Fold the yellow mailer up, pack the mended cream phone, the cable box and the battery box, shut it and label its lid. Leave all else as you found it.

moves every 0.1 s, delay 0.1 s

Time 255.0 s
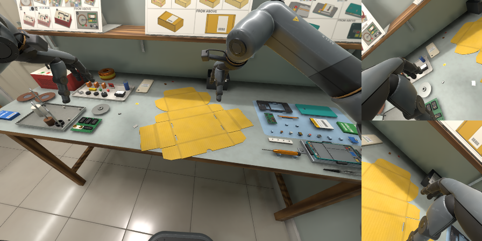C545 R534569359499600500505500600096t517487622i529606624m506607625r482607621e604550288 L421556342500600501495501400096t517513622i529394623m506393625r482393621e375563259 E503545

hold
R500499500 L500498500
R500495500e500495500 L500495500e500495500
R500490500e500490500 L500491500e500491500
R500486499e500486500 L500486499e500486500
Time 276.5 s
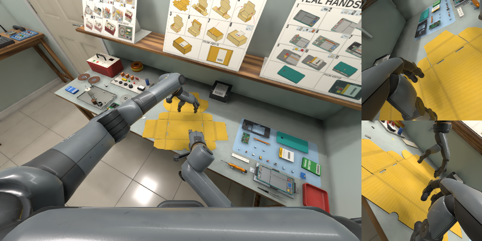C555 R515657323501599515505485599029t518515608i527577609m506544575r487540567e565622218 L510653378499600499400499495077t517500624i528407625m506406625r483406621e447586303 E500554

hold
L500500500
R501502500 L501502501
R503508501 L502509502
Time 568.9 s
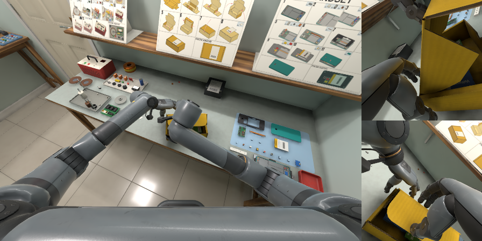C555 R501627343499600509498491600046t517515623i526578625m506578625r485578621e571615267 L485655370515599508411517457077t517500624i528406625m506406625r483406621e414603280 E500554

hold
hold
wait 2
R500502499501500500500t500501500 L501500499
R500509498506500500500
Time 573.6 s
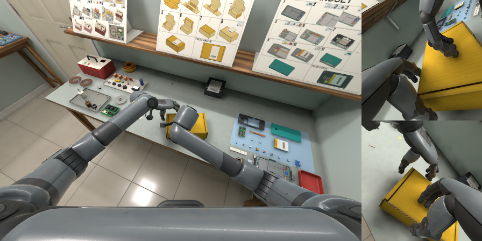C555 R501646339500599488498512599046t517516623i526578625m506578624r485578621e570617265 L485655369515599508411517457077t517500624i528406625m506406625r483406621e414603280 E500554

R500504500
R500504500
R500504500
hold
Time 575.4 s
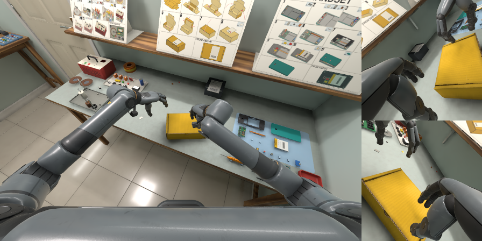C555 R522637345496600503465496594046t517516623i526578625m506578624r485578621e593610257 L470635365517598512421521442077t517500624i528406625m506406625r483406621e400600269 E500554

R535492508507484503500
R533492507506485502500
R520495505504491501500
R507499503
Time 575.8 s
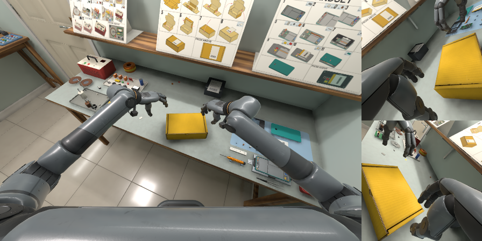C555 R537633349491599512443485581046t517516623i526578625m506578624r485578621e607600251 L470635365517598512421520442077t517500624i528406625m506406625r483406621e399600269 E500554

hold
R499500500
hold
hold
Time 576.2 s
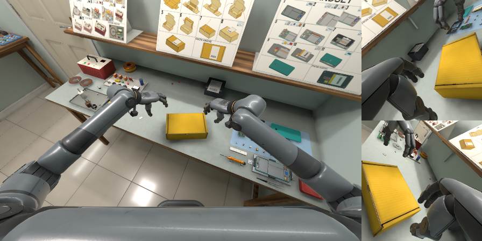C555 R539633349490599513442483580046t517516623i526578625m506578624r485578621e609599251 L470636364517598512421520442077t517500624i528406625m506406625r483406621e400600268 E500554

hold
R500501499
hold
L501499499
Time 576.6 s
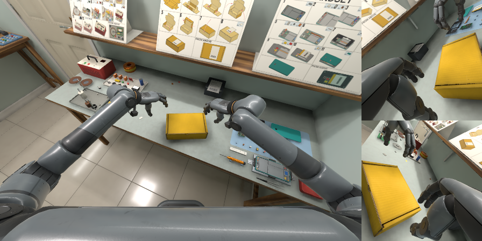C555 R538633349490599513442484580046t517516623i526578625m506578624r485578621e608599250 L470636364516598512421520442077t517500624i528406625m506406625r483406621e399600269 E500554

R500499500
L500500500
Rt500499500i500502500
Rt500493501i501509502m500504501r500494498
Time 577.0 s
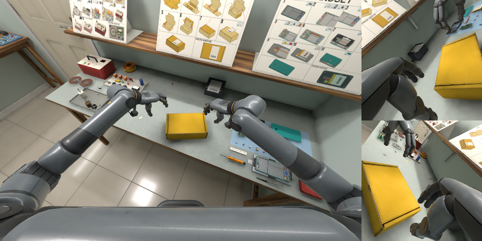C555 R538633349490599513442484580046t517516623i526578625m506578624r485578621e608599251 L470635364516598512421520442077t517500624i528406625m506406625r483406621e399600269 E500554

Rt500483501i502517501m500514501r502478488
Rt500476499i502524499m500523501r502466469
Rt500478497i502517498m500524499r502471455
Rt500486498i501511498r501484462
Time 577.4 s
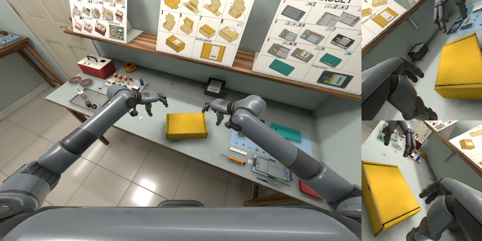C555 R538633349490599513442484580084t517497624i528599625m506596626r487549600e608599251 L470635364517598512421520442077t517500624i528406625m506406625r483406621e399600269 E500554

hold
Ri500502499
Rm500501500r500500495
Rt500505501i500495500m500494500
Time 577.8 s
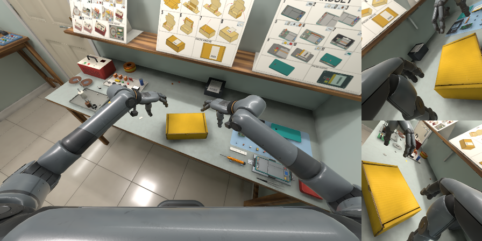C555 R538633349490599513442484580096t517487622i529603624m506607624r487540570e608599251 L470635364517598512421520442077t517500624i528406625m506406625r483406621e399600269 E500554

Rt500510502i499491500m500488500
Rt500515501i499489500m500487500
Rt500514501i499489500m500488501
Rt500511500i499488500m500488500
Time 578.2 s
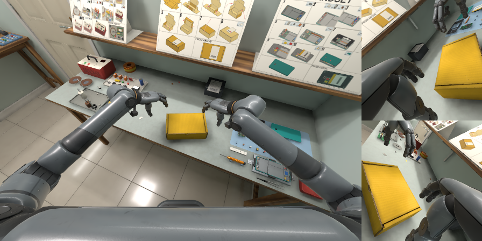C555 R538633349490599513442484580078t517499624i528593625m506595624r487540567e608599251 L470635364517598512421520442077t517500624i528406625m506406625r483406621e399600269 E500554

Rt500512500i499488500m500488500
Rt500513500i499489500m500488500
Rt500512500i499488500m500488500
Rt500510500i499489500m500488500
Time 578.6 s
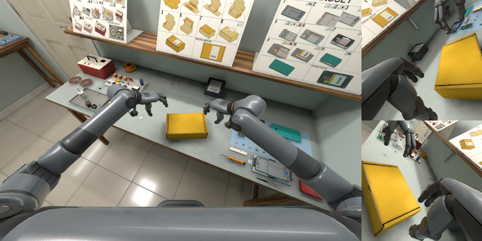C555 R538633349490599513442484580049t517514624i526579625m506580625r487540567e608599251 L470635364517598512421520442077t517500624i528406625m506406625r483406621e399600269 E500554

Rt500508500i499494500m500495500
Rt500502500i500497500m500495500
Rt500503500
Rt500502499i500497499m500497499
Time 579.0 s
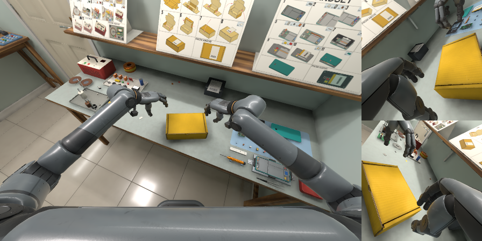C555 R538633349490599513442484580032t517522624i526570625m506571625r487540567e608599251 L470635364517598512421520442077t517500624i528406625m506406625r483406621e399600269 E500554

Rt501510498i500494499m500495499r500500498
Rt500501500i500500499m500499500r500501500
Ri500502501m500501501r500500501
Ri500503501r500500501
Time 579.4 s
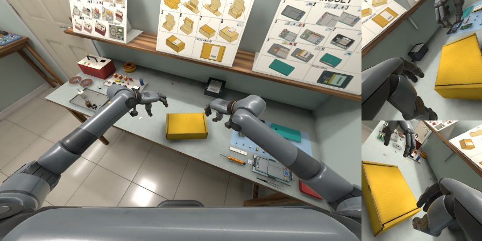C555 R538633349490599513442484580024t517527623i525567624m506567624r487540566e608599251 L470635364517598512421520442077t517500624i528406625m506406625r483406621e399600269 E500554

hold
hold
R500500501e502497501
R502502503500503500500e501498502
R507504509500507499500e499501502
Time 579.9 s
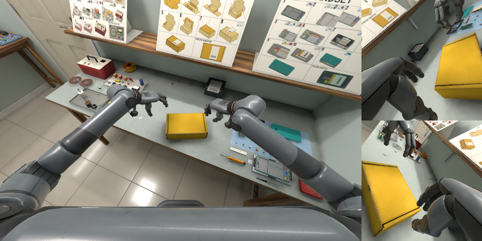C555 R538633350490599514442483580029t517524624i526569625m506569625r487540567e609599251 L470635364517598512421520442077t517500624i528406625m506406625r483406621e399600269 E500554

R512506515500510499500e497503504
R516507520501514498500e495503506
R518509524503518498500e494504507
R521509528505521497500e493505508
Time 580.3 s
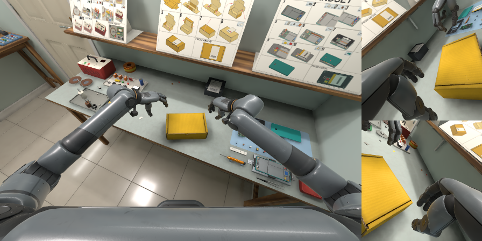C555 R545636357495599515458484589029t517524624i526569625m506569625r487540567e607599253 L470635364516598512421520442077t517500624i528406625m506406625r483406621e399600269 E500554

R522508530507523497500e491506510
R522505531510523498500e490506510
R520503530513523498500e489505510
R516501529515521498500e488505512
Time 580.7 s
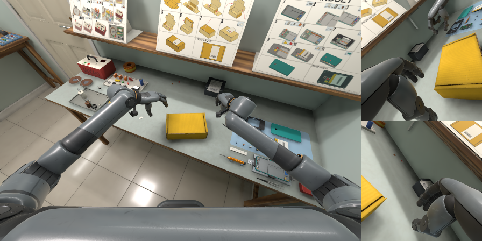C555 R555639370505596526489474596029t517524624i526569625m506569625r487540567e604601257 L470635364516598512421520442077t517500624i528406625m506406625r483406621e399600269 E500554

R511498527517518499500e488505512
R505496524519515499500e488505512
R500494521519511499500e488504512
R495494518518507500500e489503511
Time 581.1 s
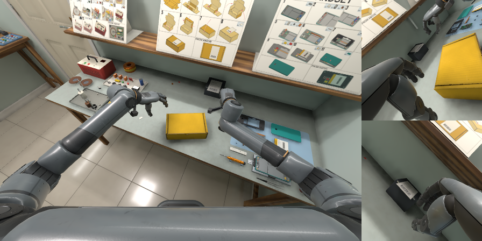C555 R559638382516587547513451586029t517524624i526569625m506569625r487540567e599603263 L470635364516598512421520442077t517500624i528406625m506406625r483406621e399600269 E500554

R491494514518504500500e490502510
R489494511516501500500e491502508
R489496508513500501500e493502507
R491497506510499501500
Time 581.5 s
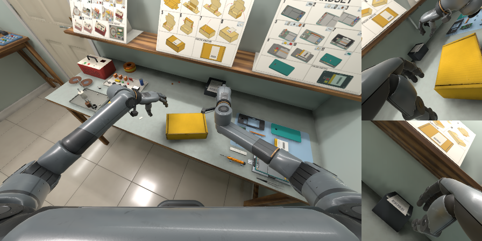C555 R555635389519573566517432571029t517524624i526569625m506569625r487540567e594604267 L470635364516598512421520442077t517500624i528406625m506406625r483406621e399600269 E500554

R493498504507499500500
R496499501503499500500
R498499500501499500500
hold
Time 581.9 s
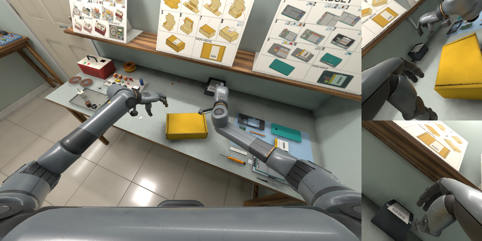C555 R553634391518567572517426565029t517524624i526569625m506569625r487540567e592605269 L470635364517598512421520442077t517500624i528406625m506406625r483406621e399600269 E500554

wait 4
R501500500
hold
hold
R500501502
R500509510
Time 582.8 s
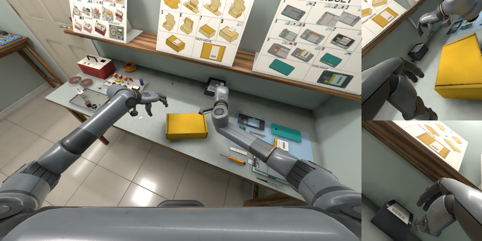C555 R553634391518567572516426565029t517524624i526569625m506569625r487540567e593605269 L470635364517598512421520442077t517500624i528406625m506406625r483406621e399600269 E500554

R499518518
R499522522
R499521522
R499519517500500500500
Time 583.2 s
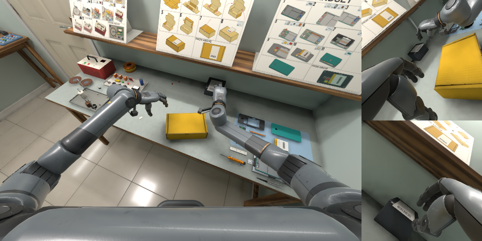C555 R553641398518567572516426565029t517524624i526569625m506569625r487540567e587605274 L470635364516598512421520442077t517500624i528406625m506406625r483406621e399600269 E500554

R499515512
R499509506
R500502502
hold
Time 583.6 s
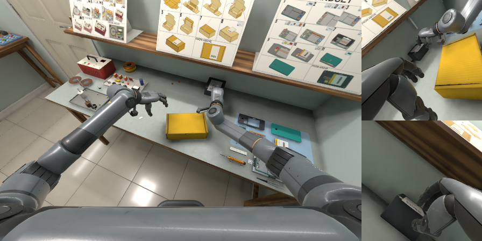C555 R552647403518567572516426565029t517524624i526569625m506569625r487540567e581604280 L470635364516598512421520442077t517500624i528406625m506406625r483406621e399600269 E500554

hold
R501500506
R502500512500501500500
R502500515 L500500500
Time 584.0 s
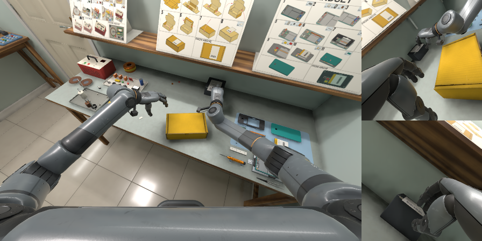C555 R552648405518567572517426565029t517524624i526569625m506569625r487540567e580604281 L470635365516598512421520442077t517500624i528406625m506406625r483406621e399600269 E500554

R502499515
R502499514500501500500
R503500513
R501499508
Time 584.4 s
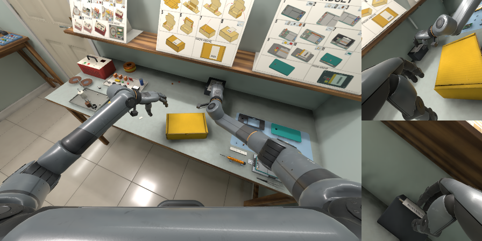C555 R553648412519567572517426565029t517524624i526569625m506569625r487540567e575602286 L470635364516598512421520442077t517500624i528406625m506406625r483406621e399600269 E500554

hold
hold
hold
Rt500504500i500496500m500496500
Rt500506500i499494500m500494500
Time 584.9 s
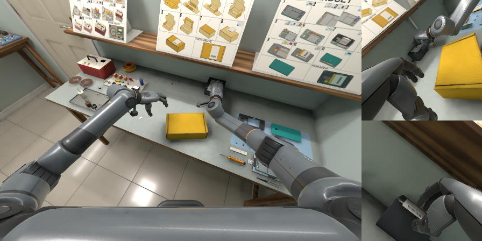C555 R554647413519567572517426565029t517524624i526569625m506569625r487540567e573601287 L470635364517598512421520442077t517500624i528406625m506406625r483406621e399600269 E500554

Rt500506500i499494500
Rt500505500i499494500m500494500
Rt500504500i499494500m500494500
Rt500504500i499493500m500494500
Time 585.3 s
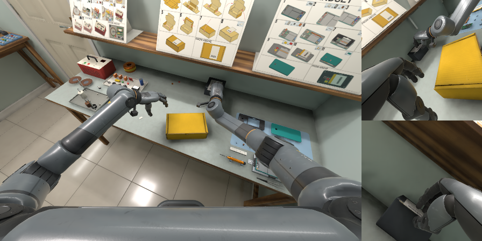C555 R554647413519567572517426565015t517531624i525562625m506562625r487540567e573601287 L470635364517598512421520442077t517500624i528406625m506406625r483406621e399600269 E500554

Rt500505500i499493500m500494500
Rt500505500i499493500m500494500
Rt500505500m500494499
Rt500506500i500498499
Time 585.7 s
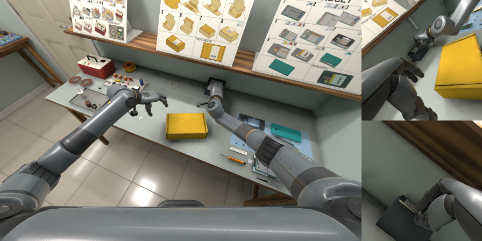C555 R554647413519567572517426565004t517535624i524555626m506555625r487540567e574601287 L470635364517598512421520442077t517500624i528406625m506406625r483406621e399600269 E500554

Rt500503499i500495498m500498499
Rt502516494i499487496m500491496r500500498
Rt504529486i498479492m500484491r500500497
Rt506537479i498474487m500480487
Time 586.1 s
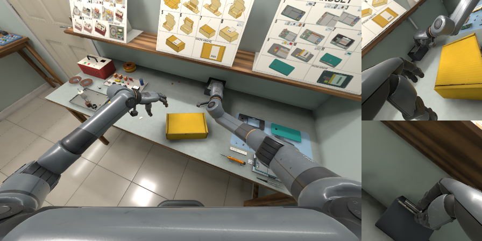C555 R554647413520567572517425564000t517538623i524554626m506554625r487540566e574601287 L470635364517598512421520442077t517500624i528406625m506406625r483406621e399600269 E500554

Rr500500497
Rt506535480i498476488m500482488r500500497
hold
Rt506533482r500500497
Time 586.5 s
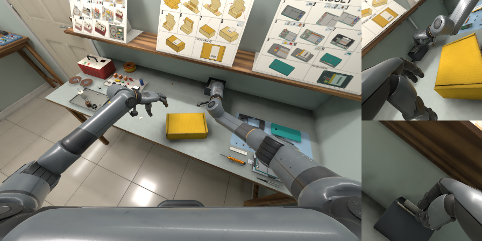C555 R554646414520566572518425564000t517541622i524553626m506552624r487540562e574600288 L470635364517598512421520442077t517500624i528406625m506406625r483406621e399600269 E500554

hold
R500505498r500500497
R499501495
R498496491
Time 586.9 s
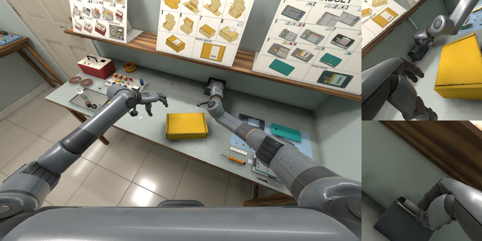C555 R554646413520566572518425564000t517541622i524554626m506552624r487540559e574600287 L470635364517598512421520442077t517500624i528406625m506406625r483406621e399600269 E500554

R497492487t506532482i498474487r500501499
R496487486499499500500
R497485488e514501491
R497484490499500500500t505530483m500481488r500501499e513500492
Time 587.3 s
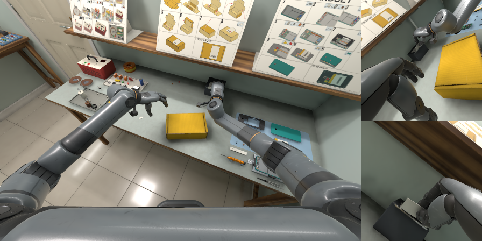C555 R553642409519567572517426565000t517543622i524553626m506552624r487541558e578602284 L470635365517598512421521442077t517500624i528406625m506406625r483406621e399600269 E500554

R497479490t504524488i498478490m500484491
R495474488t503520491i498481491m500487492r500501499
R493473481r500501499
R490476473t504524488i498479490m500485491
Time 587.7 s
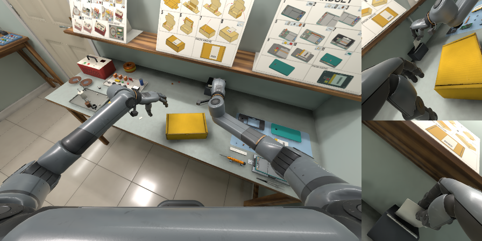C555 R551632403519568571517427566000t517542622i524552625m506552624r487542557e584603279 L470636364517598512421520442077t517500624i528406625m506406625r483406621e399600268 E500554

R488480469t504523489i498481491m500486492
R487481468t505526487i498479490m500484491e512504483
R487482467t505530484i498477488m500483489e511503484
R488483469500500500500t506531482i498476487m500482488e508504485
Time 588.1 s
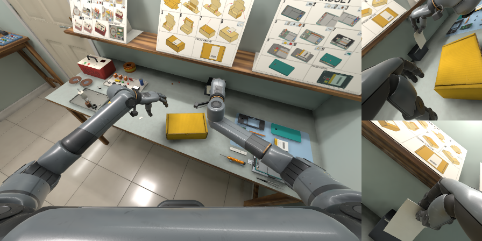C555 R546623390519568571517426565000t517542622i524552625m506551624r486543556e590605271 L470635364517598512421520442077t517500624i528406625m506406625r483406621e399600269 E500554

R492490481e504503491
R497497494i498476488
Rt505528485i498478489m500484490
Rt504522490i498481491m500487492
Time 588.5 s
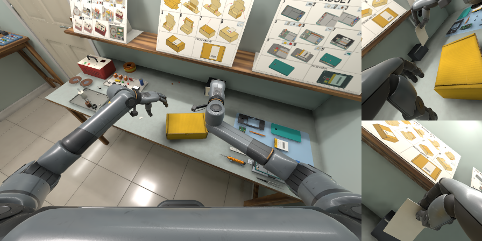C555 R543619383519568571517426565000t517542622i524552625m506551624r486543556e592606267 L470635364517598512421520442077t517500624i528406625m506406625r483406621e399600269 E500554

R500500500t503520491i498482492
hold
hold
R499500499
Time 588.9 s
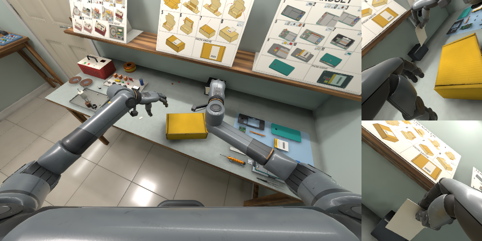C555 R543619383519568571517426565000t517541622i524552625m506551624r486543556e592606267 L470635364517598512421520442077t517500624i528406625m506406625r483406621e399600269 E500554

hold
hold
hold
R486499484502494500500 L502500494502505497500t500497499i500505500m500505500r500504500
R473500468503488500500 L504500489503511495500
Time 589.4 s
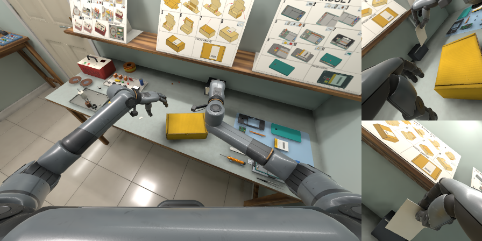C555 R543619383519568571517426565000t517541622i524552625m506551624r486543556e592606267 L470635364517598512421520442077t517500624i528406625m506406625r483406621e399600269 E500554

R469500461504487500500t504523490i498481491e512500482 L504499486503513494500t500497500i500505500m500505500r500504500
R467499462505487500500t504526487i498479490m500485491 L503499487503513494500t499495500i500505500m500505500r500505500
R468500463504486500500t505530484i498477488m500483489 L504501488502513495500t500494500i500505500m500505500
R468501464504486500500t506531483i498476488 L504501489502512495500i500505500m500505500r500505500
